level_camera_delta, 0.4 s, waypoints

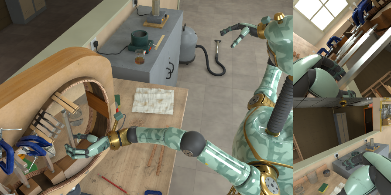R 315 497 946, -82 56 -13, -19 -6 98, 81, tips 13 -10 103, 18 89 104, 3 90 105. L -235 648 553, -96 -4 28, 28 -7 96, 27, tips 13 -19 105, 18 -59 106, 4 -59 105. Camera 1921, 0 64 77, 100 0 0

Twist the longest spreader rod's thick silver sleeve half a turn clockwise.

R501500501 L500500500500500500491t500495500i500507500m500505500
